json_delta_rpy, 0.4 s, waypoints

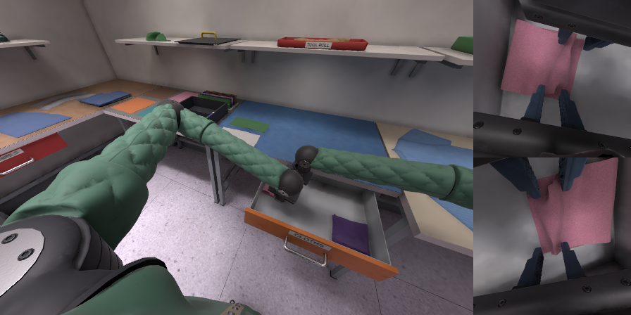R 689 0 669, 16 12 -98, 13 98 14, 30. L 601 31 667, 41 7 -91, -13 -98 -14, 24. Base. Camera 140 34 1260, 69 31 -66, 41 -91 0

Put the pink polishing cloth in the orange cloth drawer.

{"right": {"position": {"x": -6.0, "y": -4.4, "z": 35.6}}, "left": {"position": {"x": -15.0, "y": -2.7, "z": 33.0}}, "base": {"forward": 0.1, "left": 0.0, "turn_left": 0.0}}
